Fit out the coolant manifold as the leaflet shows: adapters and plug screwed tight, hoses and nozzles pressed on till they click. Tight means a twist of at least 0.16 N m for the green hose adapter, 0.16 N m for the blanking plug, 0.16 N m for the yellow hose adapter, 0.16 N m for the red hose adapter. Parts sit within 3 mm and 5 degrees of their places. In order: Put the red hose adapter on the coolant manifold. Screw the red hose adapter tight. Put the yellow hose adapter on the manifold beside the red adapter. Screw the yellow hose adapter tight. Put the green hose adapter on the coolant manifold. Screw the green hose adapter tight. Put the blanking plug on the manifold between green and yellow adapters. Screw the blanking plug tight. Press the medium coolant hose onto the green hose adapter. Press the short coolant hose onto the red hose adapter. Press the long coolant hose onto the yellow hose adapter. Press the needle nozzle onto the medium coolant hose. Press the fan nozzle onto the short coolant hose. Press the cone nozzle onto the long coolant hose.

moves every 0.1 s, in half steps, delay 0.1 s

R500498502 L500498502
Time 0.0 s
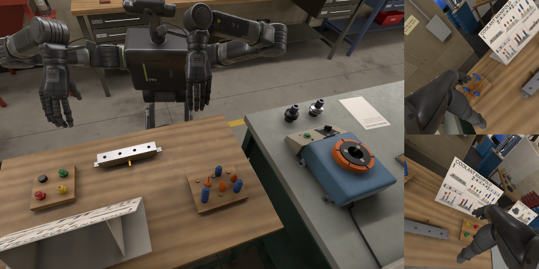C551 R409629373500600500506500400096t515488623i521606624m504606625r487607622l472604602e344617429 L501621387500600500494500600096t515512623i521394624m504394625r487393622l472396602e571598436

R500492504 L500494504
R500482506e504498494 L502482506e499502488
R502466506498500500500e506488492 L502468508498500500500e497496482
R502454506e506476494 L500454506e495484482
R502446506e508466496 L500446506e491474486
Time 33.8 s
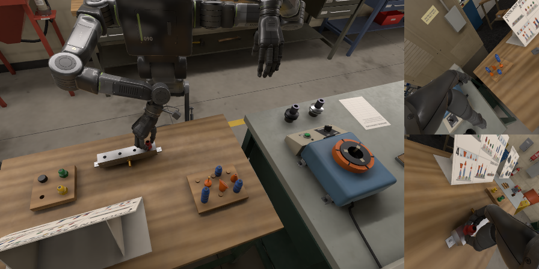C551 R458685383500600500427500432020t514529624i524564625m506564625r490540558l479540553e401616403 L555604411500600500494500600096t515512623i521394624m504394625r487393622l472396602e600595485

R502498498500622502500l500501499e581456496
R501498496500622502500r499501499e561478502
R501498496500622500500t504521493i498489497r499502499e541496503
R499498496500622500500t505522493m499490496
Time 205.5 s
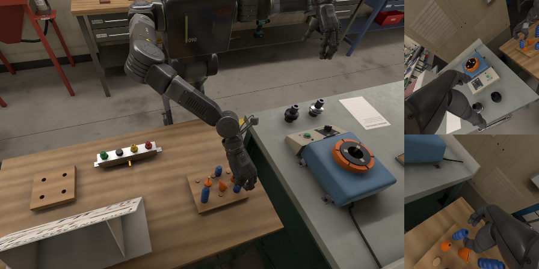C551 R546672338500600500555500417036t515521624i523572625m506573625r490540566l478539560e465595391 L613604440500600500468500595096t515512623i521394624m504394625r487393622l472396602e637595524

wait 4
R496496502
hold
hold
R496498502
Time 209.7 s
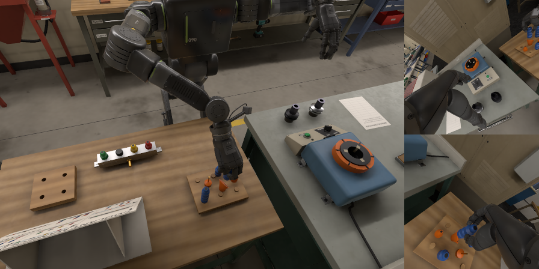C551 R531660342501600500540499408019t515530624i524564625m506563625r490540559l479540554e453585391 L613604441500600500468500595096t515512623i521394624m504394625r487393622l472396602e637595524

R380480531501520502500t500512497
R379492532501520502500i499495499m500494498r500501499l500501499
R379496532501522502500l500501499
R377500533503522501500r499501499
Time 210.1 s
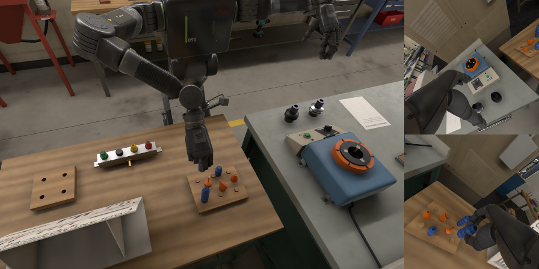C551 R508657347500600499527499404019t515530624i524564625m506564625r490541557l478541552e433579394 L613604440500600500468500595096t515512623i521394624m504394625r487393622l472396602e637595524

R379500532503520501500e395516540
R376502531502520499500t501511497r499502499e392526548
R378502530500520500500t501510497e397526554
R380500531500520500500m500494498e403526563
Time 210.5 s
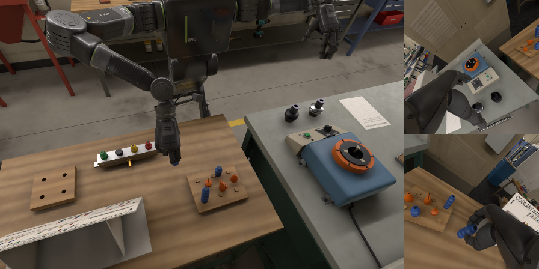C551 R485657353501600500513500401020t515530624i523565625m506564626r490542556l478542551e412582401 L613604441500600500468500595096t515512623i521394624m504394625r487393622l472396602e637595524

R383500532501520502500i499495499e404534571
R380500531503520501500t500510498m500495498
R380498529503522501500
R382498530501520502500
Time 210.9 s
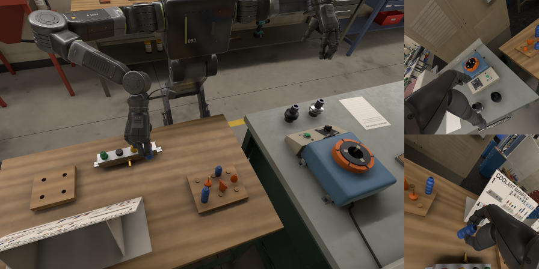C551 R461657359501600500500500400020t515529624i523564625m507564626r489543556l478542551e393588415 L613604441500600500468500595096t515512623i521394624m504394625r487393622l472396602e637596524

R380500531501520502500
R382500530500520500500t501508498i500497499
R381502529500522500500t500507498m500496498
R388508528501520502500t500506498r500500501
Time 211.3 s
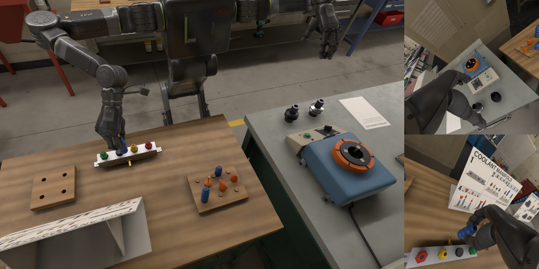C551 R438657365501600500486500401020t515529624i524564625m507564625r489543556l478542551e379597433 L613604441500600500468500595096t515512623i521394624m504394625r487393622l472396602e637596524

R398518526501518502500i499498499m500497499l501500501
R418528521501516502500t501508498i499497499m499496499
R447534513500512500500t501512497i499496499m499495498
R474532505500508500500t501514496i499494498m499493497r500500499l500500499
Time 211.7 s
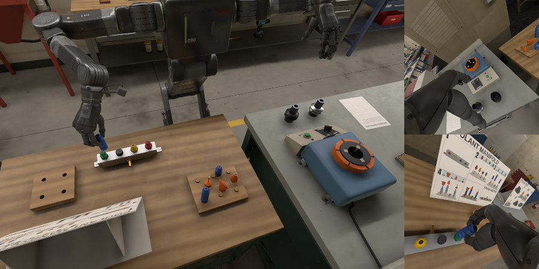C551 R419661369500600500474500403020t515529624i523565625m506564625r490543557l479542552e372606451 L613604441500600500468500595096t515512623i521394624m504394625r487393622l472396602e637596524

R491522500t501515496i499493498e500488500
R499510498501502502500m500492497e500488496
R501502497i499493498
hold
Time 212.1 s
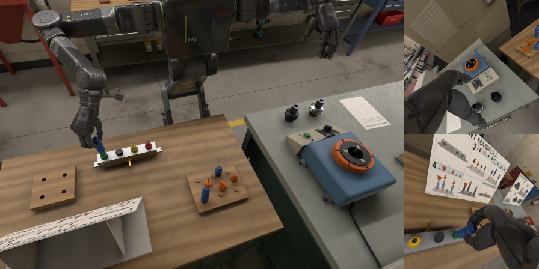C551 R416665370500600500471500404019t515530624i523564625m506563625r490543556l478542551e372605453 L613604441500600500468500595096t515512623i521394624m504394625r487393622l472396602e637595524

hold
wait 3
R504500498
R505500496t501513496m500493497
R505500496
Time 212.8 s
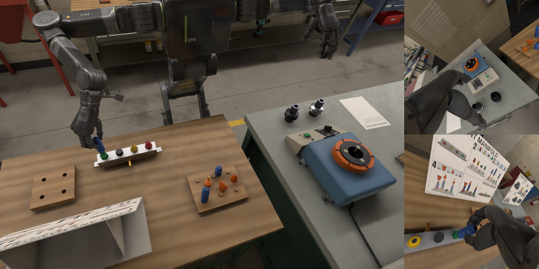C551 R416665370500600500471500404019t515530624i523564625m506563625r490543556l478542551e372605452 L613604441500600500468500595096t515512623i521394624m504394625r487393622l472396602e637595524

hold
R502500499
hold
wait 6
R499502498498500501500
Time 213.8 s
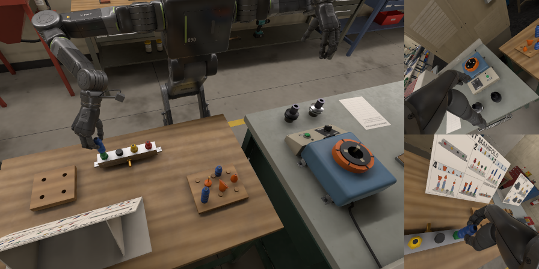C551 R417665369500600500471500404019t515530624i523564625m506563625r490543556l478542551e372605452 L613604441500600500468500595096t515512623i521394624m504394625r487393622l472396602e637595524

R497506497496500500500
R497510499
R499514498
R501516497
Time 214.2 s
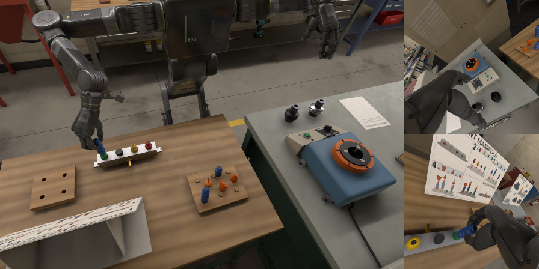C551 R416667369500600498471498404019t515530624i523564625m506563625r490543556l478542551e372605453 L613604441500600500468500595096t515512623i521394624m504394625r487393622l472396602e637595524

R501516497
R502516499
R502516499
hold
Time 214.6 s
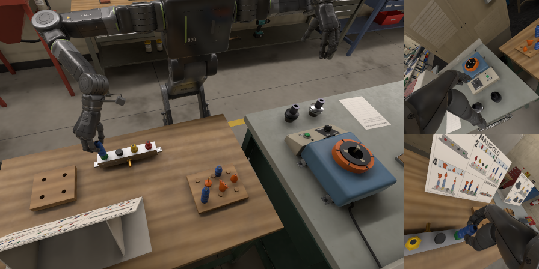C551 R416670369500600498471498404019t515530624i523564625m506563625r490543556l478542551e372605452 L613604441500600500468500595096t515512623i521394624m504394625r487393622l472396602e637595524

hold
Rt500515496m500493498
Ri499492498
hold
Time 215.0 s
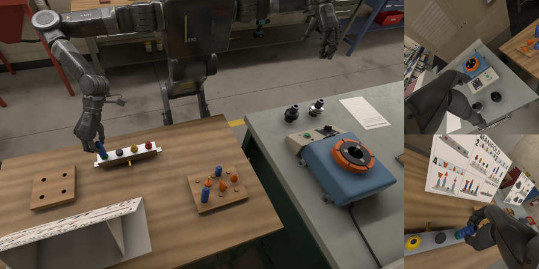C551 R416671369500600498471498404019t515530624i523564625m506564625r490543556l478542551e372605451 L613604441500600500468500595096t515512623i521394624m504394625r487393622l472396602e637595524

Rt502523492i499489496m500489495
Rt502526491i498487496m500487495
R500506500
R502512499t503526490m499487495
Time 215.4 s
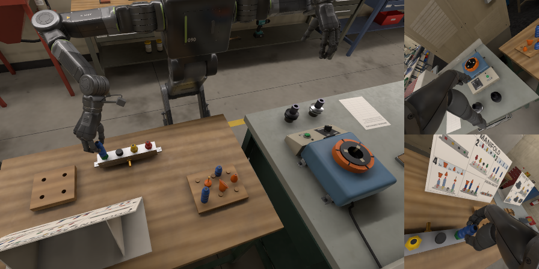C551 R416671369500600498471498404018t514530624i524563625m507563625r490543556l478542551e372605451 L613604441500600500468500595096t515512623i521394624m504394625r487393622l472396602e637595524

R502518499t503525491
R500524500
R497528499t503523492i498489496m500488495
R497532499
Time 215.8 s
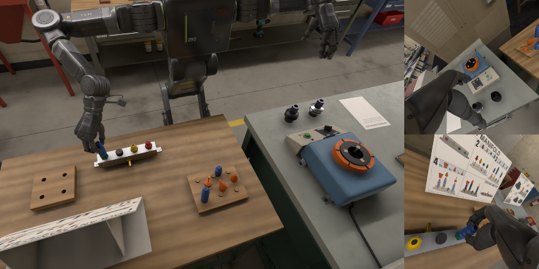C551 R417671369500600497471497404018t514531624i523563625m506563625r490543556l478542551e372604451 L613604441500600500468500595096t515512623i521394624m504394625r487393622l472396602e637595524

R497532499
Rt504526491i499489497m499487496
Rt504529489i499488496m499486495
Rt505530488i498487496
Ri498488496
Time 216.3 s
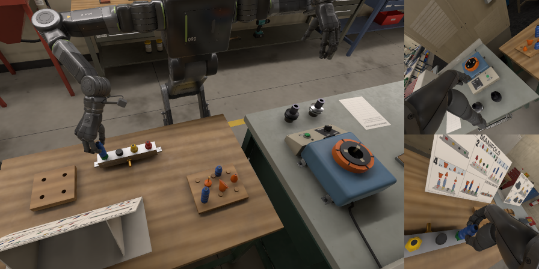C551 R417672369500600496471497404018t513530624i524562624m506563624r490543556l478542551e372604450 L613604441500600500468500595096t515512623i521394624m504394625r487393622l472396602e637595523

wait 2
R496518502
R496508502
R496500502
R498492501t504528489
R500492500
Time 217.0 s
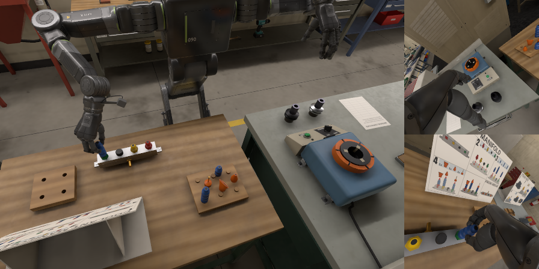C551 R417671369500600498471498404018t514530624i524563624m506563625r490543556l478542551e372604451 L613604441500600500468500595096t515512623i521394624m504394625r487393622l472396602e637595523

Rt504527490i498489496m500487494
R502492499t504525491i498489497m500488495
Rt503524492i498490497
Rt503523492m500489495
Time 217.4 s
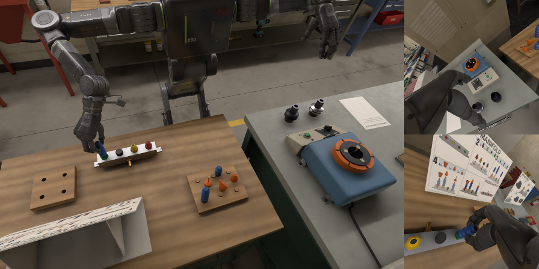C551 R416671369500600498471498404018t514530624i524563625m506563625r490543556l478542551e372604451 L613604441500600500468500595096t515512623i521394624m504394625r487393622l472396602e637595524

R502496499t501512497i499495499m500494498
R502498499t500500499i500500499m500499500
Rt500499500i500501500m500501500
Rt500499500i500502500m500502500
R502492499t500499500i500502500
R502480499t500498500i500503500m500502500
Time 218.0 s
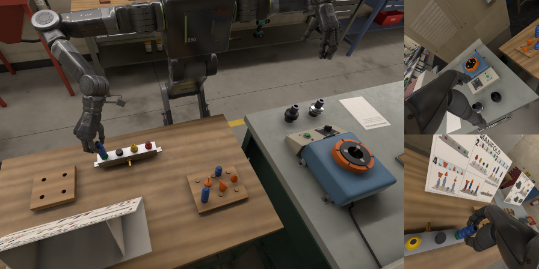C551 R416671369500600498471498404023t514527624i524565625m506565626r490543556l478542551e372604451 L613604441500600500468500595096t515512623i521394624m504394625r487393622l472396602e637595524

R500462500t501494500i500507500m500507500r500499502l500499503
R500444500i500505500r500498506
R510438498500498500500i500504500r500499505l501498506
R526448495501492502500
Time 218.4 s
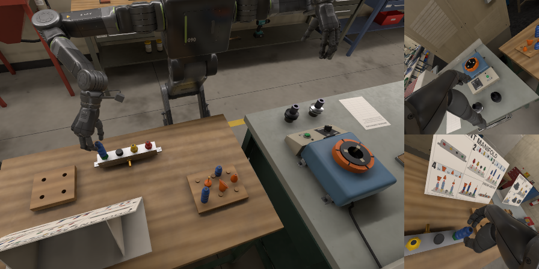C551 R416664369500600498471498404033t514523624i524571625m506571626r490542558l478541553e372605453 L613604441500600500468500595096t515512623i521394624m504394625r487393622l472396602e637595524

R553464492501486502500r500498503l500500503
R583478485501480502500r500498503l500500502
R606490482502476499500r500499503
R616496481502474499500
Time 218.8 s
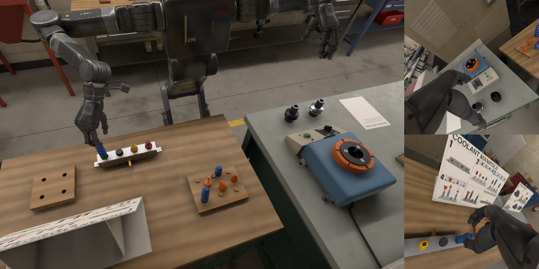C551 R425656368500600498479498402036t515521624i524572625m506572626r490540563l478540557e373602447 L613604441500600500468500595096t515512623i521394624m504394625r487393622l472396602e637595524

R619500482500474500500r500501502l501500501
R622498483500474500500e552468405
R622500483500474500500e557466407
R619498482500474500500
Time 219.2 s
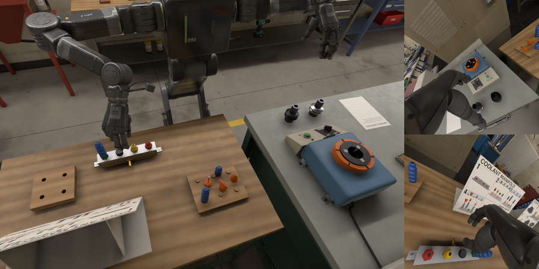C551 R449656365500600498497498400036t515521624i524572625m506572626r490540566l479539559e381597429 L613604441500600500468500595096t515512623i521394624m504394625r487393622l472396602e637595524

R619500482502474499500
R621496481502474499500
R619498482500474500500
R617498483500474500500
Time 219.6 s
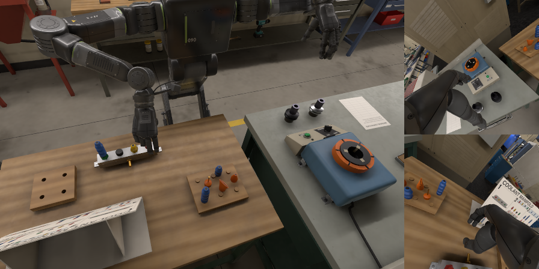C551 R472656362500600500514500401036t515521624i524572625m506572626r490540566l479540559e395591412 L613604441500600500468500595096t515512623i521394624m504394625r487393622l472396602e637595524

R619500482499474498500e589482439
R617500483499474498500e588488446
R617504483499474498500e592496451
R616512486502474499500e594502456
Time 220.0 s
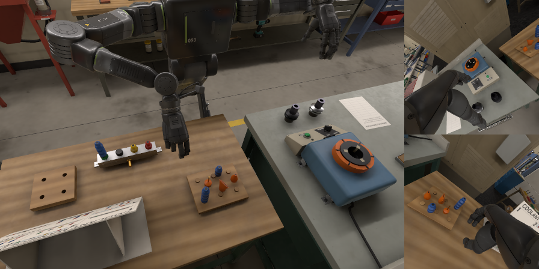C551 R496656359500600499532499405036t515521624i524572625m506572626r490540566l479540559e413588400 L613604441500600500468500595096t515512623i521394624m504394625r487393622l472396602e637595524

R612526485500474500500
R605540486499474498500
R588556487499474498500
R568570490499476498500
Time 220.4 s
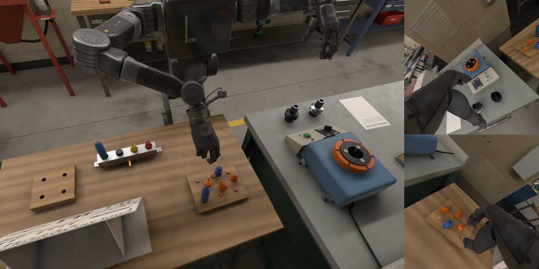C551 R519661356499600500548500412036t515521624i524572625m506572626r490540566l479540559e431590392 L613604441500600500468500595096t515512623i521394624m504394625r487393622l472396602e637595524

R541570493499482498500
R518560496499486498500
R504540498499490498500
R498524501
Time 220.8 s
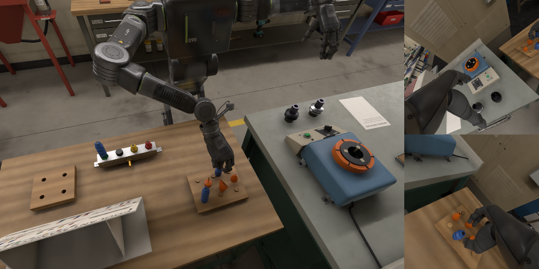C551 R529674355500600501559501420036t515521624i524572625m506573626r490540566l479540559e441598390 L613604440500600500468500595096t515512623i521394624m504394625r487393622l472396602e637595524

R498512501
hold
hold
hold
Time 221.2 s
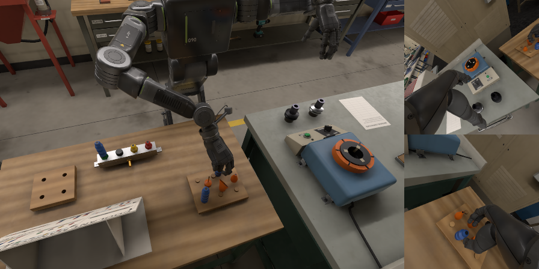C551 R529677355500600500561500421036t515521624i524572625m506573626r490540566l479540559e442600390 L613604441500600500468500595096t515512623i521394624m504394625r487393622l472396602e637595524

R496498500
hold
hold
R496498502
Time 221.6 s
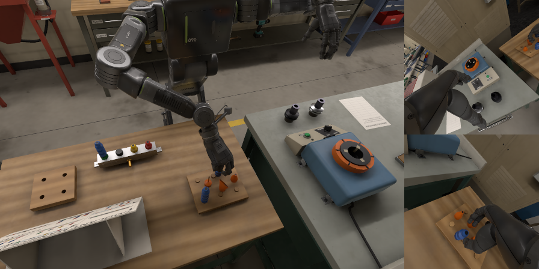C551 R529677355500600500561500421036t515521624i524572625m506573626r490540566l479540559e441600390 L613604440500600500468500595096t515512623i521394624m504394625r487393622l472396602e637595524

R493498503
hold
hold
hold
R498502501500498500500
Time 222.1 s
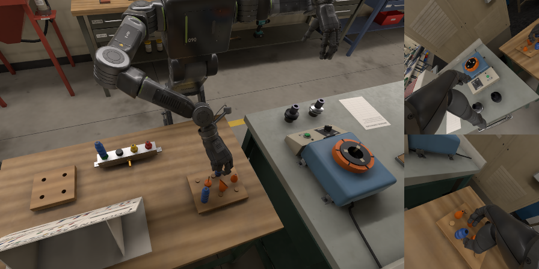C551 R529677355500600500561500421036t515521624i524572625m506573626r490540566l479540559e441600390 L613604441500600500468500595096t515512623i521394624m504394625r487393622l472396602e637595524

R499508503
R498520505
R498528505500498500500
R497532503
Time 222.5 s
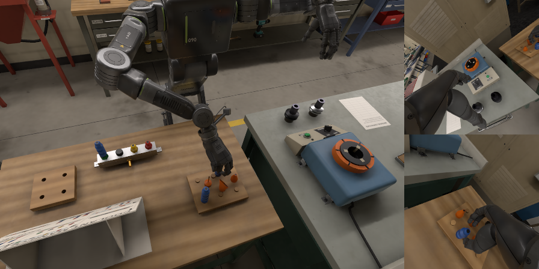C551 R529680355500600500562500422036t515521624i524572625m506573626r490540566l479540559e441601390 L613604441500600500468500595096t515512623i521394624m504394625r487393622l472396602e637595524

R498530501
R497524499
R496520502
R498510501
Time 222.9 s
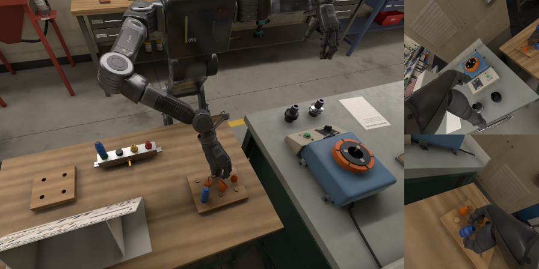C551 R529686355500600500563500422036t515521624i524572625m506573626r490540566l479540559e442605390 L613604440500600500468500595096t515512623i521394624m504394625r487393622l472396602e637595524

hold
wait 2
Rt500505500i500496500m500494499
Ri500491500
Ri500496500m500495500
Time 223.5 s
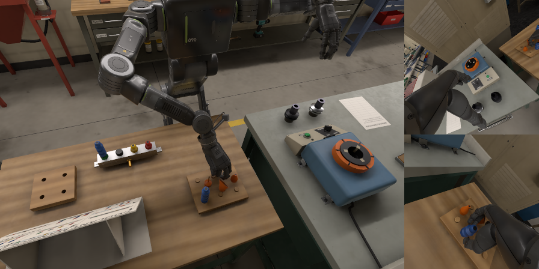C551 R529687355500600500563500422035t515522624i524572625m506571625r490540566l479540559e442606390 L613604440500600500468500595096t515512623i521394624m504394625r487393622l472396602e637595524

Rt500504500i500496500m500496500
Ri500497500m500496500
Rt500504500m500497500
Rt501506498i499498499m500498499
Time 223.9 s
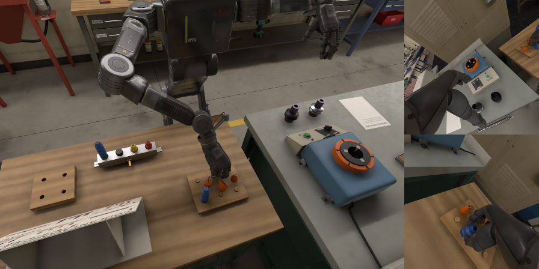C551 R529687355500600500563500422023t515527624i524565625m506565625r490540566l479540559e442606390 L613604440500600500468500595096t515512623i521394624m504394625r487393622l472396602e637595524

Rt502519494i498492498m500492497r500500497l500500498
R496492502500502500500t503529489i498487495m499487494
R495478502500504500500t502525491m499488495r500500497l501500497
R487456506500510500500i498486496m499487495r500500497
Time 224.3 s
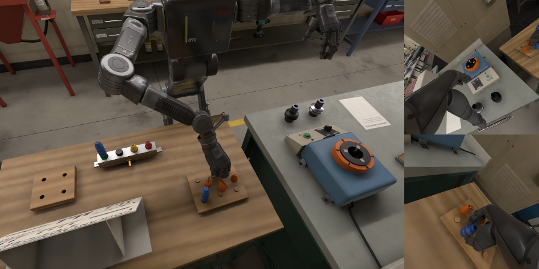C551 R529687355500600500562500422019t516531623i524565625m506564625r490540564l479540558e442606390 L613604440500600500468500595096t515512623i521394624m504394625r487393622l472396602e637595524

R472436510498514501500t502522492i498487496m500488495l501501498
R450426520498518501500t501520493i498489497m500489496r500500497l500500498
R422432532500522500500t501518494i499490497m501491496r500500497l500500498e430458516
R404448540502524499500t501516495i499491497m500492497l500500498e417466524
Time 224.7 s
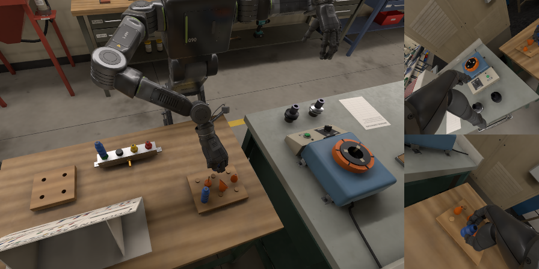C551 R524676357500600499556500417018t515530624i524564625m506563625r490540561l479540555e436600391 L613604440500600500468500595096t515512623i521394624m504394625r487393622l472396602e637595524

R392466543502526499500t500514496i499492498m500493497r500501497l500501498e407476532 Le501500502
R388480543500524500500t500513497i499493498l500501498
R387492546501524502500t500512497m500494498l500501498
R387494546501524502500t501512497i499494498r500501499
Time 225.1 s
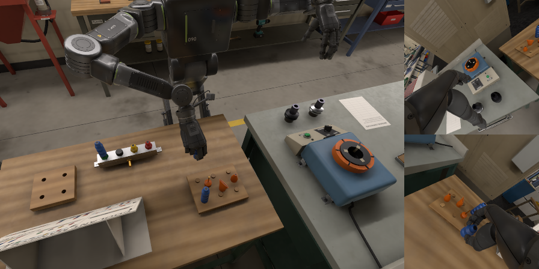C551 R504669365501600499541499409019t515530624i524564625m506563625r490541558l478541552e419595396 L613604441500600500468500595096t515512623i521394624m504394625r487393622l472396602e637595524

R387500546501526502500t501511496m500495498l500501499
R386502544500526500500t501511497i499495499r500501499
R387502546502524499500t500510497r499501499
R390500544503522501500t501513497i499494499m500494498r499501499
